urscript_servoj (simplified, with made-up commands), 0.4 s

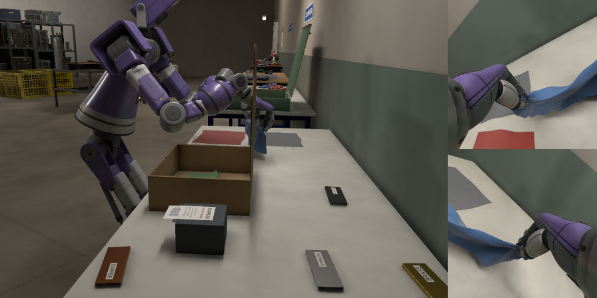R joints 58 18 -30 97 23 -78 17, 588 -82 941, 9 3 -100, 95 29 10, 0, tips 15 36 125, 22 50 125, 4 49 127, -12 47 122. L joints 51 19 -33 114 0 -99 49, 526 128 941, 9 2 -100, -95 -28 -10, 0, tips 15 -36 125, 20 -51 126, 4 -49 126, -13 -47 122. Torso joints 467. Base. Camera 563 -1639 1251, -9 96 -25, 100 9 1
right: servoj([1.0120, 0.3099, -0.5291, 1.7009, 0.3946, -1.3645, 0.3023])
right: rq_move(255)
right: set_thumb([0.015, 0.036, 0.125])
right: set_index([0.022, 0.050, 0.125])
right: set_middle([0.004, 0.049, 0.127])
right: set_ring([-0.012, 0.047, 0.122])
left: servoj([0.8849, 0.3373, -0.5838, 1.9837, 0.0000, -1.7310, 0.8574])
left: rq_move(255)
left: set_thumb([0.015, -0.036, 0.125])
left: set_index([0.020, -0.051, 0.126])
left: set_middle([0.004, -0.049, 0.126])
left: set_ring([-0.013, -0.047, 0.122])
set_torso([0.467])
set_base([0.000, 0.000, 0.0000])

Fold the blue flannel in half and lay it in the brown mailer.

right: servoj([1.0039, 0.3186, -0.5069, 1.8273, 0.3466, -1.4669, 0.3872])
right: rq_move(253)
right: set_thumb([0.016, 0.055, 0.118])
right: set_index([0.020, 0.040, 0.122])
right: set_middle([0.004, 0.043, 0.123])
left: servoj([0.9183, 0.3594, -0.5605, 2.0464, 0.0536, -1.7495, 0.7925])
left: set_thumb([0.016, -0.055, 0.119])
left: set_index([0.020, -0.039, 0.121])
left: set_middle([0.004, -0.044, 0.124])
